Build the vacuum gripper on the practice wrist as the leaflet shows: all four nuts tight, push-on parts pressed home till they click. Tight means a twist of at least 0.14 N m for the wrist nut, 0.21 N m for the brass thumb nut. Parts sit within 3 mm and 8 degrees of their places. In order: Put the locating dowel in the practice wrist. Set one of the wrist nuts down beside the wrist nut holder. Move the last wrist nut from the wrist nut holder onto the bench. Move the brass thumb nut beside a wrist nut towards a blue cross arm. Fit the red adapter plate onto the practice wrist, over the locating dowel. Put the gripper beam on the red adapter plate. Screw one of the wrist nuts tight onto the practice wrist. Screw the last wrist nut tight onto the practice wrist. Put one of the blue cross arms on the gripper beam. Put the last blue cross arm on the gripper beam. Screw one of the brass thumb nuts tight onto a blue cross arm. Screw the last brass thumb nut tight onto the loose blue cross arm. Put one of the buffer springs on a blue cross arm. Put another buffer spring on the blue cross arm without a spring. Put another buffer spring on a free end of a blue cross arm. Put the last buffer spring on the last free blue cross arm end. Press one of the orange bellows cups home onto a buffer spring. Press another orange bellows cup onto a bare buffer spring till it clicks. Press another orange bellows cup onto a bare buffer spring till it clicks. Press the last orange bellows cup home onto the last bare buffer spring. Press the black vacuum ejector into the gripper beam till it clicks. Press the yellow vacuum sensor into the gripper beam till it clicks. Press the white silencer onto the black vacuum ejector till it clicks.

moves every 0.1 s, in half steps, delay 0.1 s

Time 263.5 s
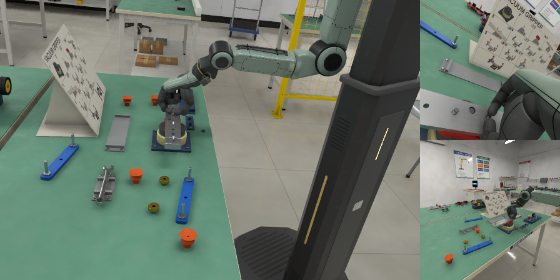C528 R480631539495600502405495531000t522542629i524568631m508554576r487552568e598571547

R502506499499556498500
R501506497499560498500
R501506497502562499500
R501506497502564499500
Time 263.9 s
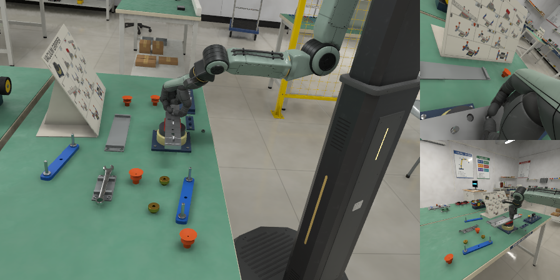C528 R481631539496600503431495572000t522542629i524568631m508554576r487552568e589570544

R501506497501564497500
R501506497501564497500
R501504497501564497500
R501504497501564497500
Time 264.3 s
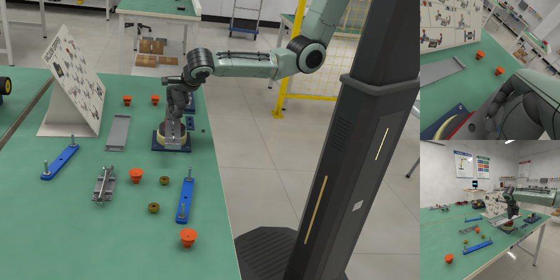C528 R481631539497600504468495595000t522542629i524568631m508554576r487552568e579568540

R499504498501564497500
R499504498501564497500
R498504497501564497500
R498504497500564496500
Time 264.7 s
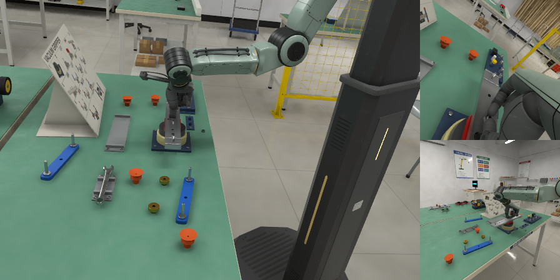C528 R482632538500600505522495597000t522542629i524568631m508554576r487552568e558561533

R499504498499564498500
R499502498499556498500
R499502498499532498500
hold
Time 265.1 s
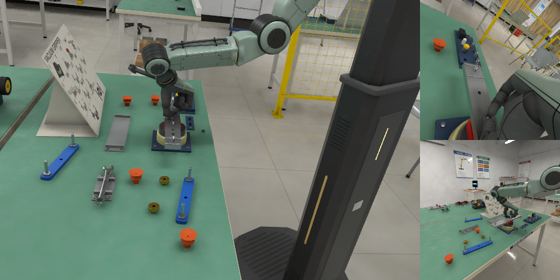C528 R482632538502600504557495582000t522542629i524568631m508554576r487552568e546554531

hold
Rt502510495i502489494
Rt501505498i501495498
Rt500499500i500501500
R498502501499494498500
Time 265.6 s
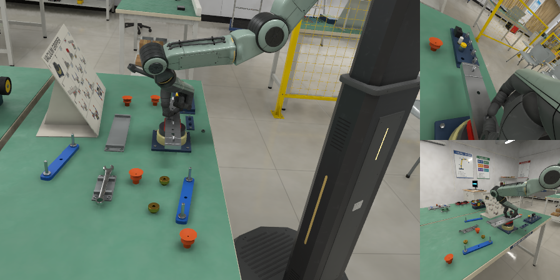C528 R482632538502600504557495582000t522542629i524568631m508554576r487552568e545554531

R498504501500472500500
R501502502500450500500t500498500i500502500
R503500501500438500500t500497500i500502500
R503500501501436502500t500494500i499507500m500499502r500499502
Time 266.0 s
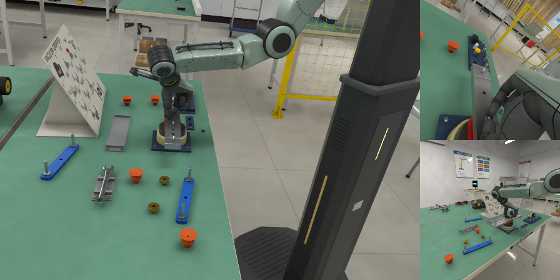C528 R481632538502600504528495596003t522540629i524570631m508554576r487552568e556559532

R501502502501436502500i499507499m500499507r500498506
R499502503500436500500t500498500i499505499m500498509r500499506
R499500503500436500500m500499509r500499507
R499500503499436503500m500500506r500499506
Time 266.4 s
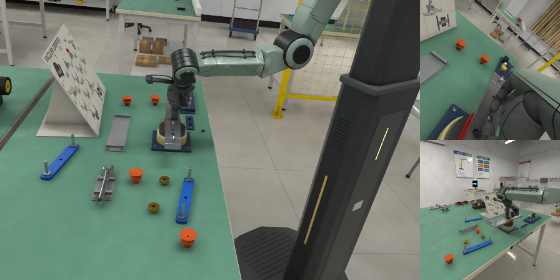C528 R481632539501600505486495599010t522536629i523577630m508552584r487550574e568565535

R501500502499436503500i500499500m500501504
R501500502499436503500r500499503
R498500501499436503500
R497502502499436503500m500500501
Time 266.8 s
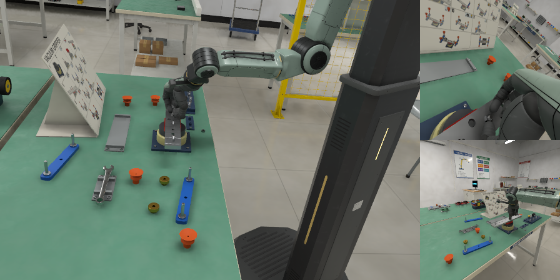C528 R481632539498600504440496580009t522536629i523576630m508553589r487549579e583569542

R498502501499438503500
R498500501499440503500
R498498501498444501500
R498500501498448501500
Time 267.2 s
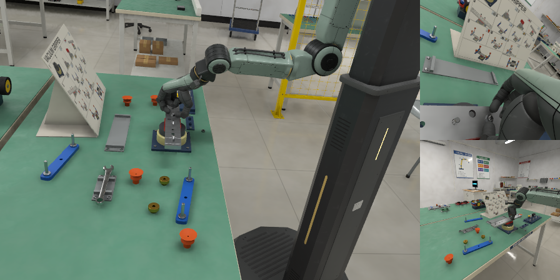C528 R481632539496600503411495544009t522536629i523576630m508553589r487548580e594571546

R498500501498452501500
R500500500498454501500
R497500499498454501500
R497498499498456501500
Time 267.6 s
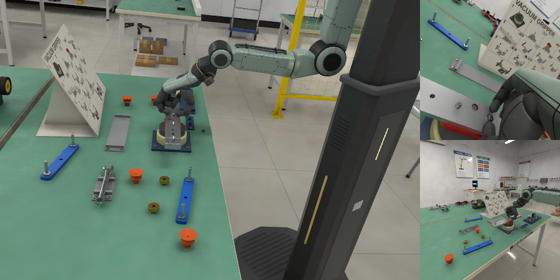C528 R480632539496600501400496504009t522536629i523576630m508553589r487548580e598571547

R497498499498456501500
R497498499498454501500
R498500501498452501500
R500500500498450501500
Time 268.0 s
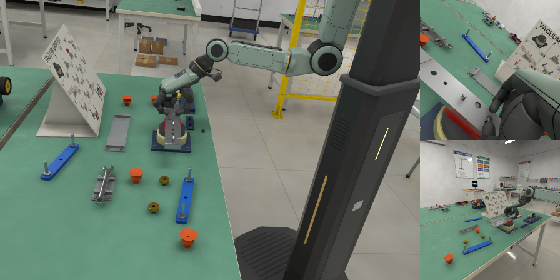C528 R480632539495600499404495474009t522536629i523576630m508553589r487548580e596571548

R497498499498448501500
R499500498500444500500
R499500498500438500500
R500500500499436498500
